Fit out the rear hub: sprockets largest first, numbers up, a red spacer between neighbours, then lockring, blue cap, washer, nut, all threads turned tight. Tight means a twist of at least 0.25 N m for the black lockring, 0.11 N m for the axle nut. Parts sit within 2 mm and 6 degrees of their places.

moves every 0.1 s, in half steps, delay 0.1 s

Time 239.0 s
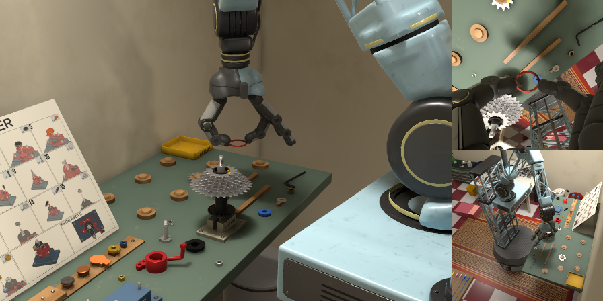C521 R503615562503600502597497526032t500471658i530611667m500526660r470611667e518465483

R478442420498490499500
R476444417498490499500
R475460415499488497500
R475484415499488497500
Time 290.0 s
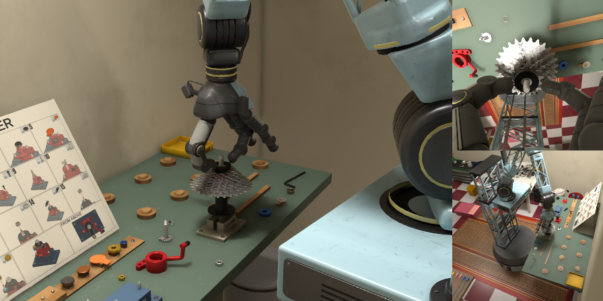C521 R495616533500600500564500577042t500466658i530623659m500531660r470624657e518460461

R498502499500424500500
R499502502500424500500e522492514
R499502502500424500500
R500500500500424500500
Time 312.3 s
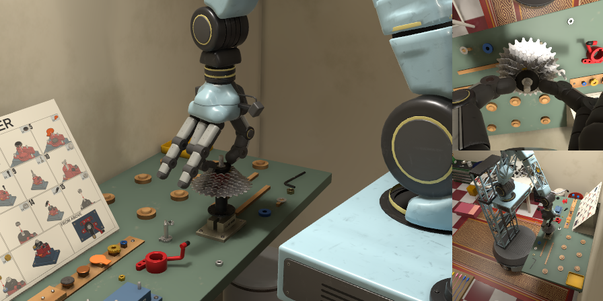C521 R495617532500600500430500428033t500471658i530625657m500527660r470625657e539455479

Rt500501499i500499501m500496498
Rt500503498i500495505m500495497r500495504
R501504503500522500500t500503498i500493506m500496497r500494505
R499502502500552500500t500505498m500493497r500493506
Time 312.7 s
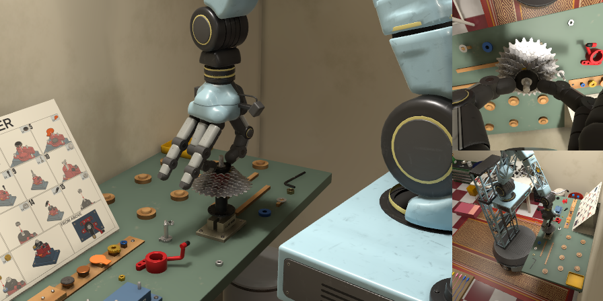C521 R495617532500600500430501429032t500470658i530622659m500525660r470622659e540455479

R499502502500572500500m500492497r500494505
R499502502500578500500i500496503m500491497r500494504
R500502500499578502500t500506498i500495503
R500502500501578503500i500495504m500490496r500496503
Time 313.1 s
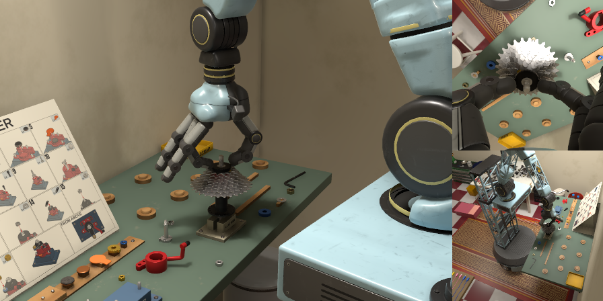C521 R495617532501600500403501474032t500470658i530616664m500525660r470614665e537455477

R500504500502578501500t500507497i500495503m500489495r500497502
R500504500500576500500i500495503m500488495r500496503e480502480
R499504502500576500500
R500504500500578500500t500508497i500497502m500486494r500496502
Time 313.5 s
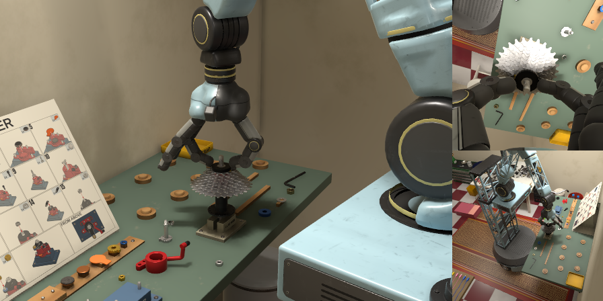C521 R495617533500600500405500531032t500470658i530609668m500525661r470610668e533456474

R500504500500578500500t500509497i500497502r500496502
R500504500500576500500
R500504500500576500500t500510496i500496502m500485493r500497502
R500504500500578500500i500496502m500484492r500497502
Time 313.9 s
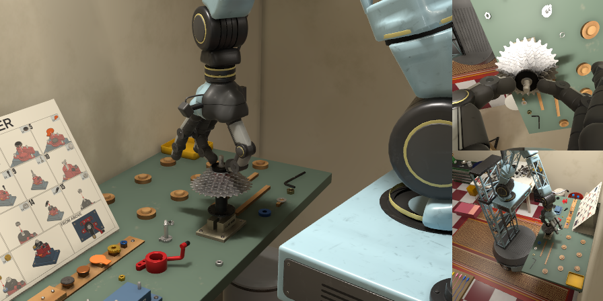C521 R495617533500600500438500578031t500470658i530607670m500525661r470606670e529456471

R500504500502578501500t500511496i500496502m500483492r500496502
R500504500502576501500
R500504500500576500500t500512495i500497502m500482491r500497502e474506478
R500504500500578500500i500497502m500481490r500497502
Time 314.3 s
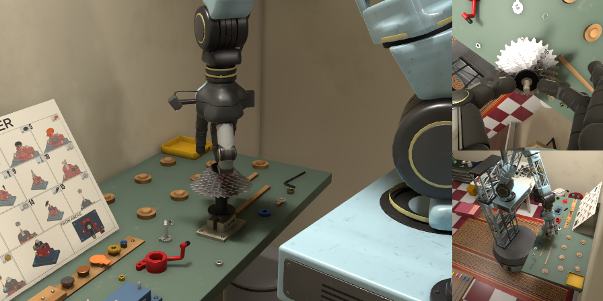C521 R495617533500600500491500600031t500470658i530603672m500525661r470602672e526457468

R500504500500578500500t500513494i500496502m500480490r500497502
R500506500500578500500i500496502m500479489r500496502
R500506500501576498500
R500506500501576498500t500514494i500497502r500497501
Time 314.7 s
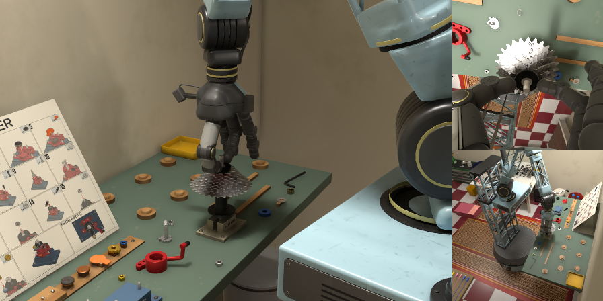C521 R495617533500600500548501588031t500470658i530598674m500525661r470598675e520459464

R500506500501578498500
R500506500500580500500i500498501m500478489r500498501
R500506500500566500500
R500506500501546498500
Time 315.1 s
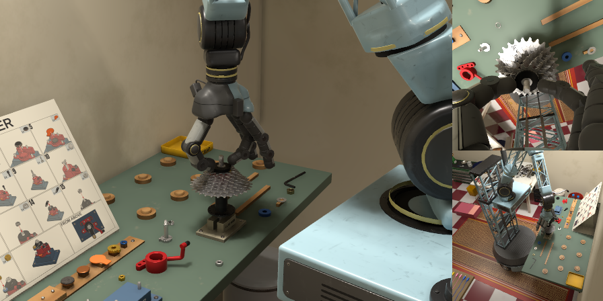C521 R495617533500600500587500549032t500470659i530596676m500525661r470596676e515461459

R500502500500480500500
hold
hold
hold
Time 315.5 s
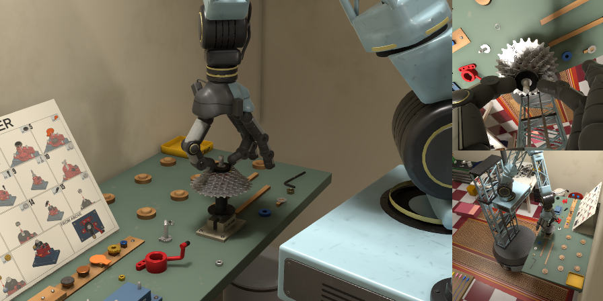C521 R495617533499600500585501552031t500470659i530595676m500525661r470595676e515461459

hold
R501504498500508500500
R501504498500516500500
R501504498500512500500
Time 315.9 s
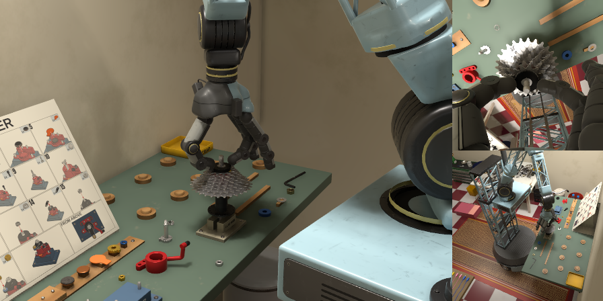C521 R495617533499600500588500548031t500470659i530595676m500525661r470595676e515461459

R500504500500506500500
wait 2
R500502500t500507497m500488495
Rt500499500m500499500
Rm500501500
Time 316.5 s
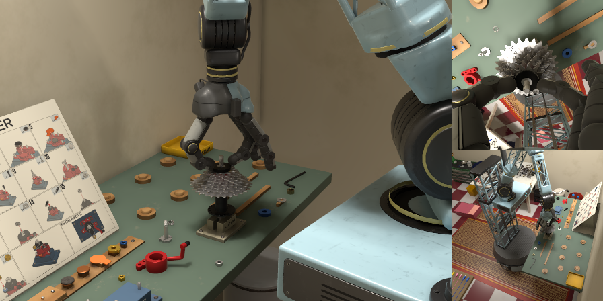C521 R495616533499600500589500546032t500470659i530595676m500525661r470595676e514461458

Rt500499500
Rt500498500m500502500
Rm500502500
Rt500496499i500511494m500506499r500511494
Rt500497499i500519490r500517491
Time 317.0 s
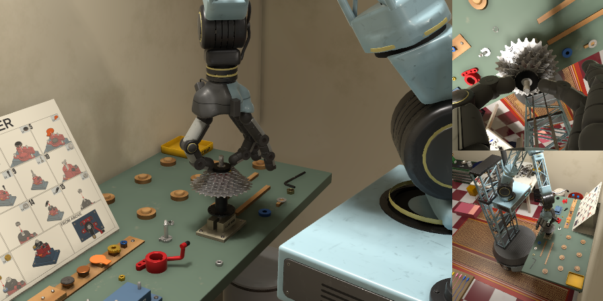C521 R495617533499600500589500545035t500469659i530595676m500527661r470595676e514461458

Rt500498499i500522486r500517490
R500500500i500515490m500501500r500516489
R500486500i500505496r500513490
R502470501500496500500t500504500i500510492m500498500r500511491
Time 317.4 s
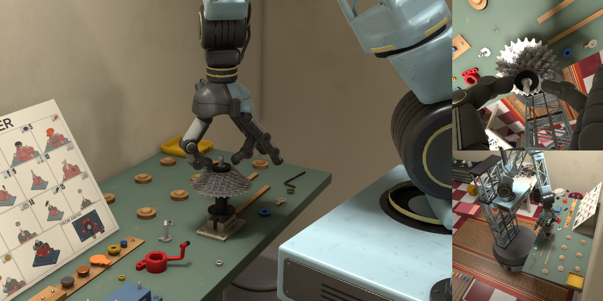C521 R495616533500600500590500545042t500466658i530615665m500531660r470614666e514461458

R509450505502478501500t500503500i500508493m500498499r500506495
R519442511503460499500t500505499i500504496m500494498r500499501
R540466525504446499500t500500499i500504496m500499500r500501499
R557498537504438501500t500503499i500502498m500495499r500498502
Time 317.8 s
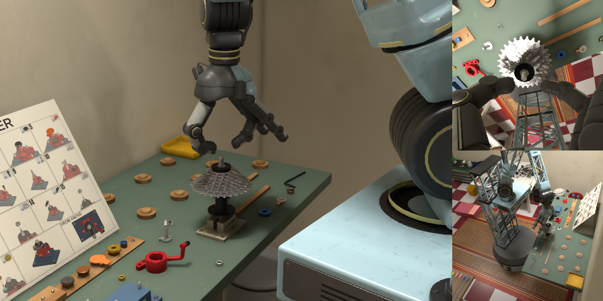C521 R497606534499600501581500558037t500469658i530621660m500529660r470624658e524456455

R558524540504442501500t500499501i500505495m500501501r500502498
R549536535504452501500t500500501
R541542527504456501500i500505496
R536546524502456501500e493512544
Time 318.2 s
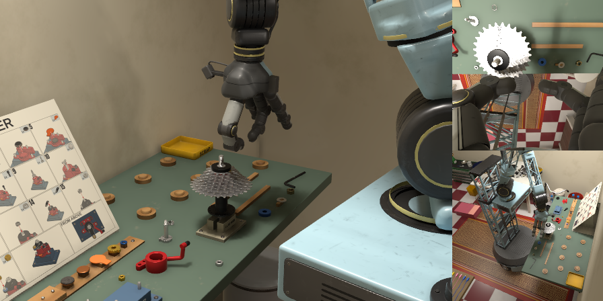C521 R509609542497600503551499586034t500470658i530620662m500527660r470624658e530455464

R533548520501458503500e490514545
R526550516503460503500i500504496
R526554516503464503500
R524568515501474503500e485526565
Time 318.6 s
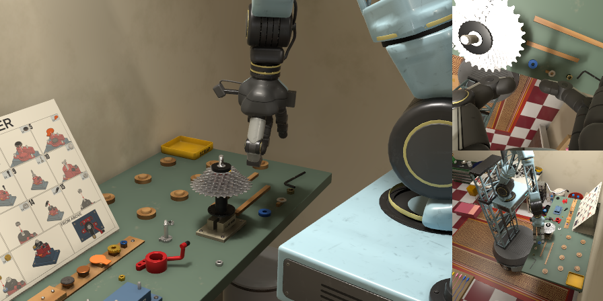C521 R515619546495600503521498598035t500470658i530623659m500528660r470625657e529458475

R519582513502482501500i500504496e463540568
R510584508i500503497e464542566
R506576502e482536562
R502558501e502524554
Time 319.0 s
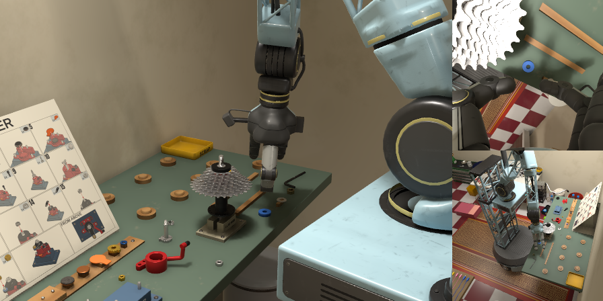C521 R519635549494600503506497600035t500470658i530621660m500528660r470625657e523465490

R500540500e509516539
R500520500i500503497e508506520
Re505500504
hold
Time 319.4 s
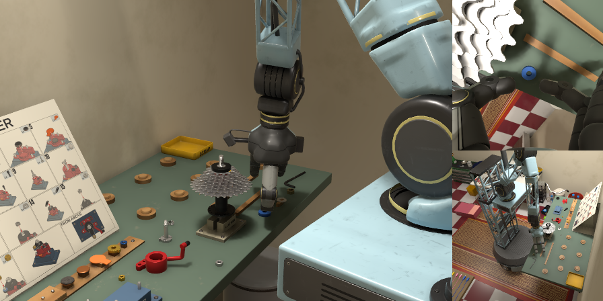C521 R520644549494600504507497600035t500470658i530620661m500528660r470625657e523470499

Ri500503497
R500504500
R499512502i500503497
R499522504i500503497
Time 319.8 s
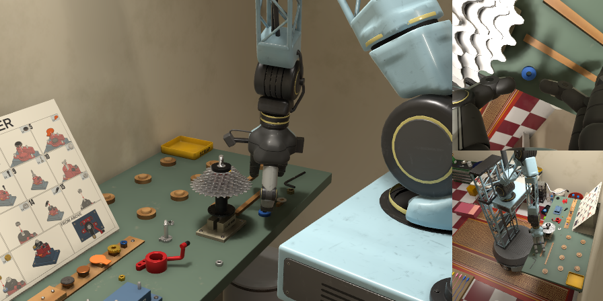C521 R520644549494600504507497600035t500470658i530619662m500528660r470625657e523470499

R497528503i500503497
R497528503i500503497
R499522502
R499516502i500505496
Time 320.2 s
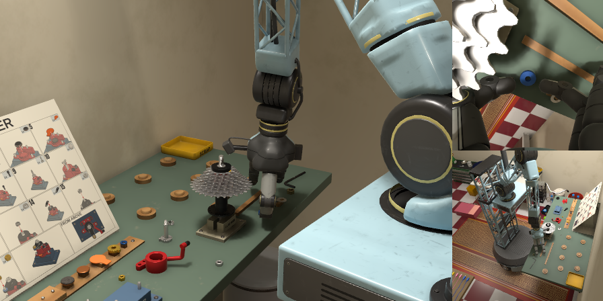C521 R519649550494600504507497600035t500470658i530616664m500528660r470625657e523473504

R500510500i500506495
R500506500t500502500i500509492m500499500
R500504500t500505500m500495500
R500504500
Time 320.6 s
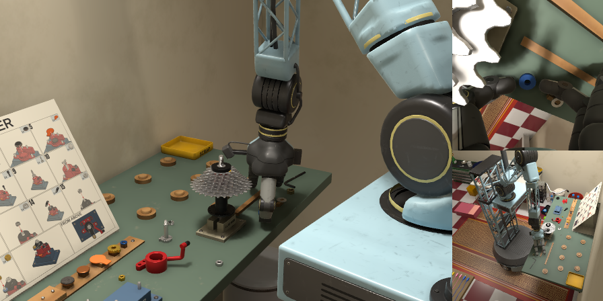C521 R519651550494600504507497600035t500470658i530619662m500528660r470625657e523474507

Rt500504500m500495500
Rt500503500m500495500
Rt500503500m500495500
Rt500503500m500495500
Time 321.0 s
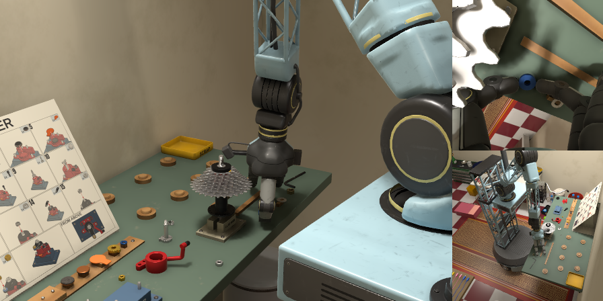C521 R519652550494600504507497600024t500475658i530621661m500522660r470625657e523474507

Rt500504500m500495500
Rt500500499m500497499
Rt500505496i500501499m500490494r500495504
Rt500510494i500497502m500483490r500493506
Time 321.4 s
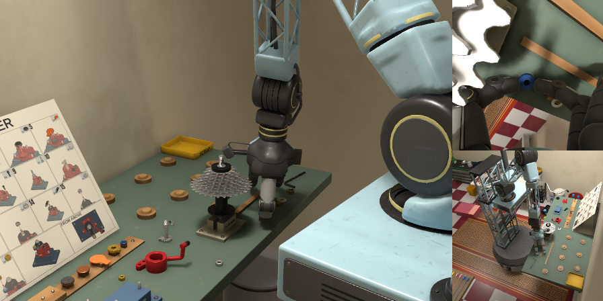C521 R519651550494600504507497600020t500476659i530621661m500519661r470625657e523474507

Rt500512493i500494505m500481488r500493506
R500500500t500513493i500494505m500479488r500492506
R500498500i500495503m500479489r500492506
R503494499i500496503r500492505
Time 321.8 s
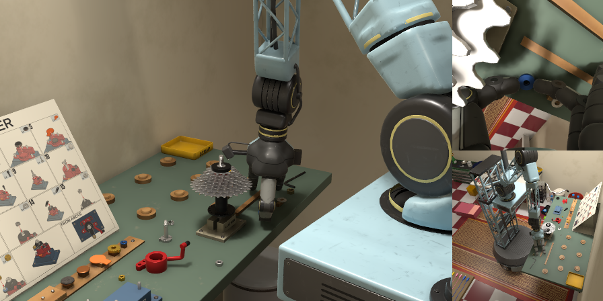C521 R519651550494600504507497600020t500476658i530613667m500519660r470617663e523474507

R503488499t500514493i500496503r500492505
R501480498i500495503r500492505
R501470498i500498501r500492505
R503462499r500492505
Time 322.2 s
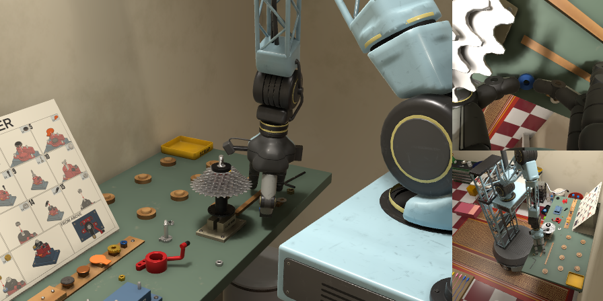C521 R519648550493600504507497600020t500476659i530608670m500519661r470607670e523472504

R503474499i500497501m500479488r500491504
hold
Ri500495503r500495502
Ri500494503
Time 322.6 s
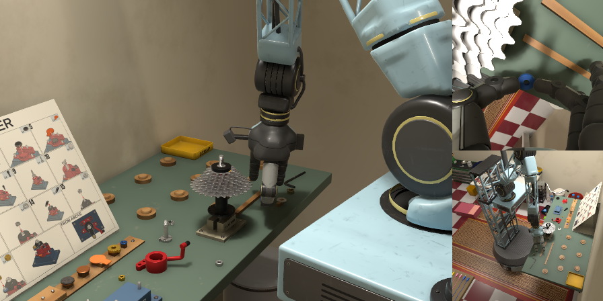C521 R520643549493600504507497600019t500476659i530604672m500519661r470596675e524469498

R500500500
R500490500
R500476500500502500500i500497501
R501456498500516500500i500497501
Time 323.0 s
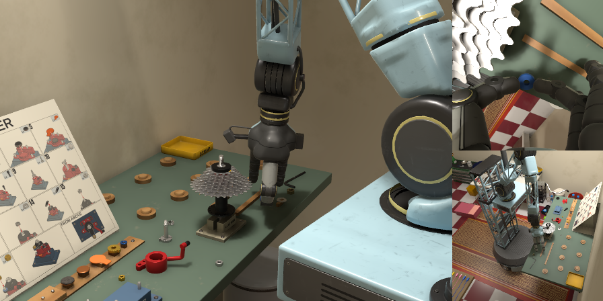C521 R520642550494600504507497600019t500476659i530598675m500519661r470595676e524469497

R500440500500532500500
R497436497500542500500
R495438496501544498500e512470430
R493440495499546497500e526470439
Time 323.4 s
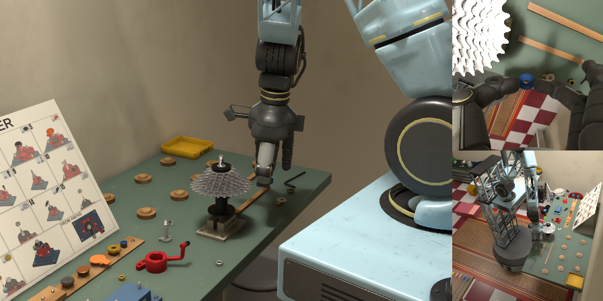C521 R519630549494600505527496596019t500476659i530595676m500519661r470595676e523463484

R488444492499546497500e528472444
R479448486498544499500e525474447
R473454482500544500500e526478452
R466462477501546498500e524482456
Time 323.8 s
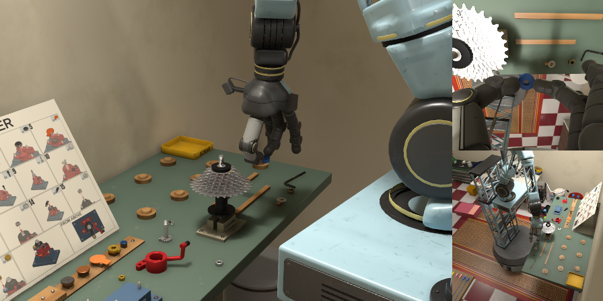C521 R517617547497600506557497582019t500476659i530595676m500519661r470595676e529457473

R461468473499544497500e514488456
R456474469498544499500e499492455
R451480465500548500500
R445484463500550500500
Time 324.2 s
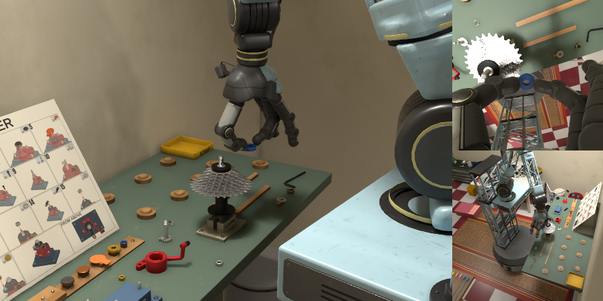C521 R509609542500600507581496559019t500476659i530595676m500519661r470595676e532454463

R447494464498550499500
R454504469498550499500
R469512478498536499500
R484516490
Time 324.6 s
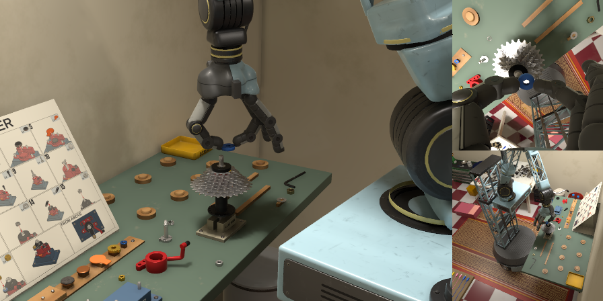C521 R498607534503600506597496525019t500476659i530595676m500519661r470595676e526455454

R496514499
hold
hold
hold
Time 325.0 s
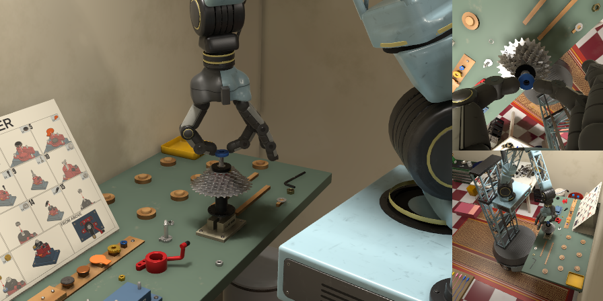C521 R496609533503600505598496518019t500476659i530595676m500519661r470595676e522457454

hold
hold
R500504500496500501500
R500508500
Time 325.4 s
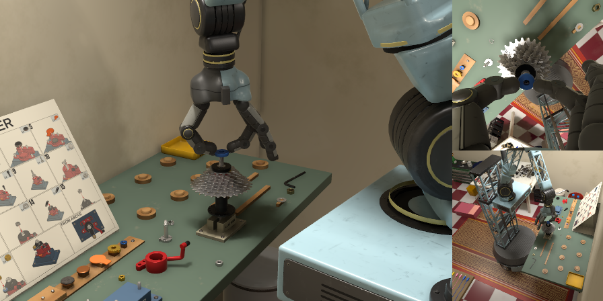C521 R496609532503600505598496519019t500476659i530595676m500519661r470595676e522457454

R499512502
R500512500
R500512500
R500514500
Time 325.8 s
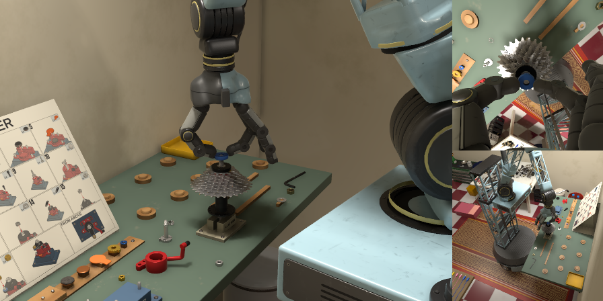C521 R496611533503600504598497519019t500476659i530595676m500519661r470595676e521458456

R500514500
R502514501
R502512501
R500512500
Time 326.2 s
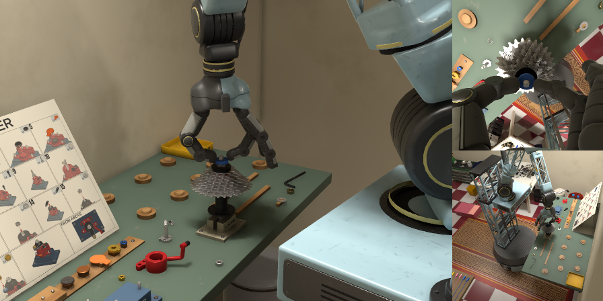C521 R496613533503600504598496519019t500476659i530595676m500519661r470595676e519459457

hold
hold
R501502498
hold
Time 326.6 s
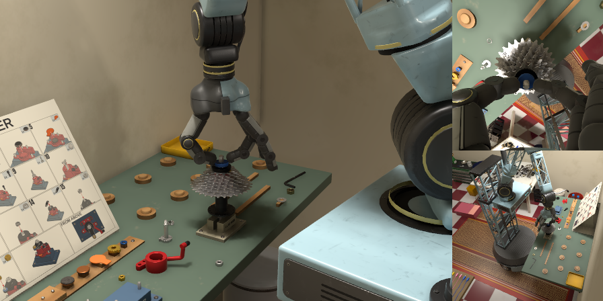C521 R496614533503600504598497519019t500476659i530595676m500519661r470595676e518459458

hold
R500508500
R502516501
R502520501
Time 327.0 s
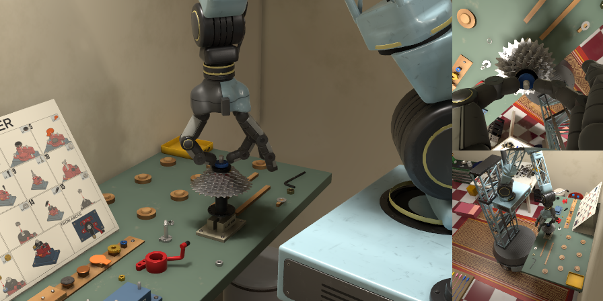C521 R496615533503600504598497519020t500476659i530595676m500519661r470595676e518459458

R503522499
R503524499
R503524499
R503526499
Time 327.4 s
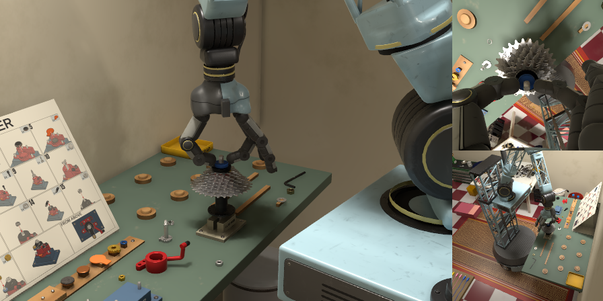C521 R495616533502600504598497519021t500476657i530595676m500520659r470595676e517459458

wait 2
R503516499
R503506499
R503500499
R502496501
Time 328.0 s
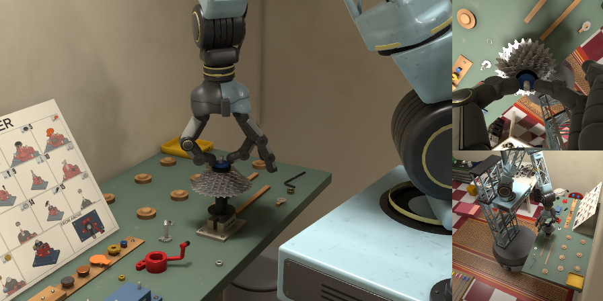C521 R496615533503600504598497519020t500476658i530595676m500519660r470595676e518459458

R502496501
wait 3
Rt500507496m500489494
R502496501t500500499m500499500
Rt500499500m500501500
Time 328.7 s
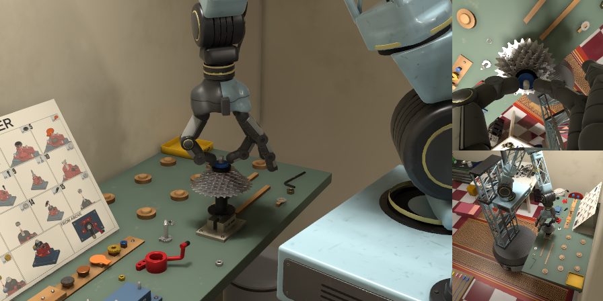C521 R496615533503600503598497519019t500476659i530595676m500518661r470595676e518459458

Rt500499500
Rt500499500m500502500
Rt500498500m500502500
Rt500495500i500502499m500506500r500502499
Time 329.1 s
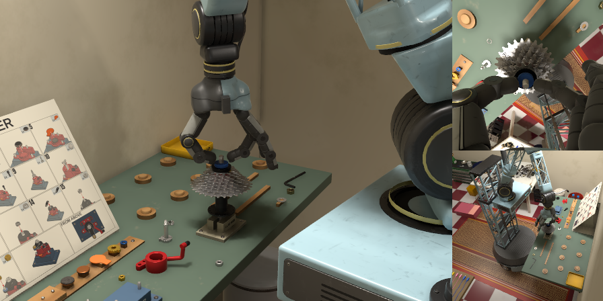C521 R496614533503600504598497519022t500474659i530595676m500519661r470595676e519459457

Rt500497499i500515492m500506499r500515492
Rt500500499i500520489m500504499r500520489
R500500500i500519488r500520488
R500488500i500515489r500516489
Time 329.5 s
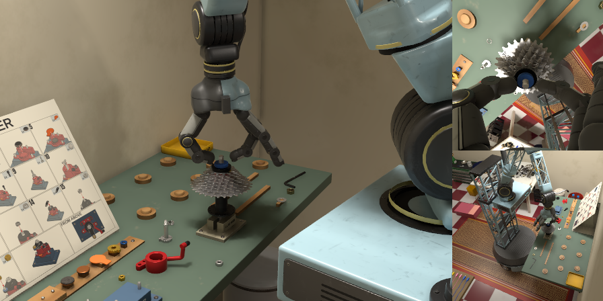C521 R496614533503600504598497519030t500472658i530611668m500525660r470610668e519459457

R504472501500502500500t500504500i500511491m500498500r500512491
R517464512500506500500t500502500m500497499r500506495
R532468529499512502500t500505498i500499501m500493497r500499500
R547502542497516501500t500502500i500502499m500498500r500502498
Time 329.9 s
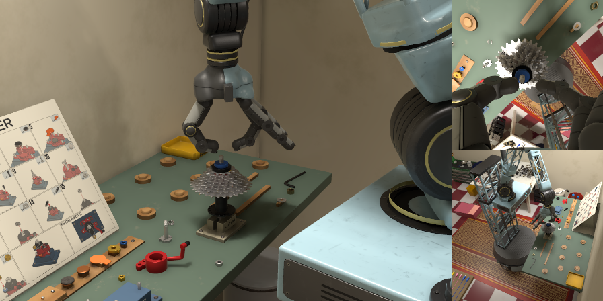C521 R498608535503600504599497515025t500475658i530623658m500523660r470623659e523457456

R558542552497518501500t500502499i500499500m500496499r500502498
R559566555498520499500t500499501i500502498m500502502r500505495
R560568553500520500500t500500501i500502498m500502501r500505496
R559568549499518502500m500502501
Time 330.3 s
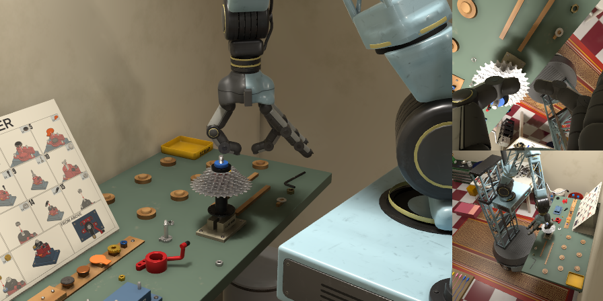C521 R510616545502600501600498502021t500476658i530621661m500520660r470621661e519460466

R559568549499518502500
R558570551499520502500
R555570547499520502500
R547564542501520503500
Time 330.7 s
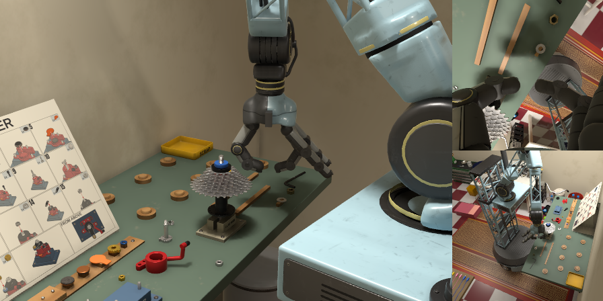C521 R523631556501600500599499487022t500476658i530623659m500521660r470623658e513468484

R537558532501518503500i500503497
R523546519502512501500
R509534510500506500500
R501518503t500500499
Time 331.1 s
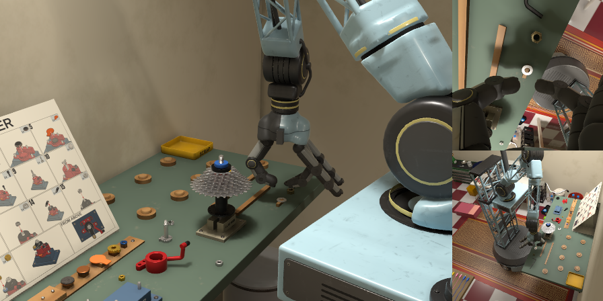C521 R529642562500600500597500476022t500476658i530622659m500521660r470623658e512476500

R500508500
hold
hold
R500512500
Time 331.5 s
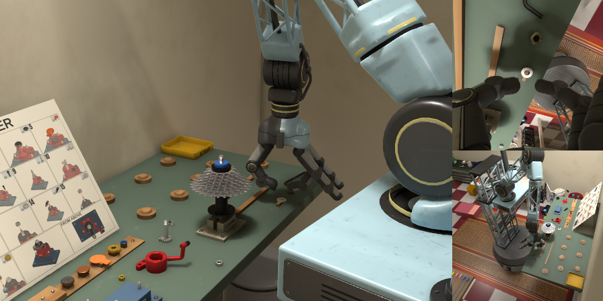C521 R529644562500600499597500476022t500476658i530622659m500521660r470623658e512478502

R499524502
R501530504
R499528502
R500522500
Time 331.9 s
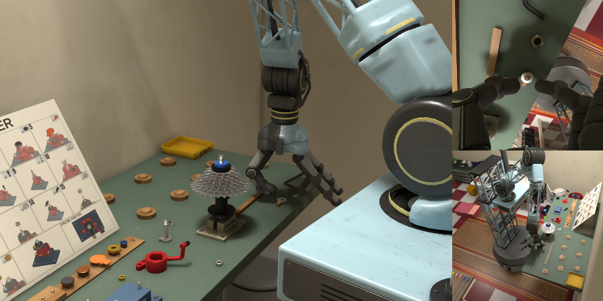C521 R529648563500600499597500476022t500476658i530622659m500521660r470623658e511480505

R500516500502500501500
R500510500
Rt500501500i500502498m500498500r500501499
R500504500t500505500m500495500
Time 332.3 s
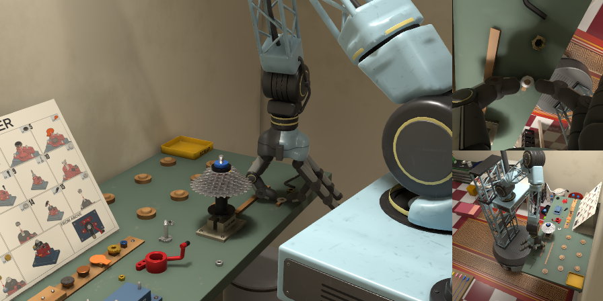C521 R529651563500600500597500476022t500476658i530622659m500521660r470623658e512482507

R500506500m500495500
Ri500503497m500495500r500502498
Rt500500501m500499500
Rt500500499i500503497m500496498r500501499
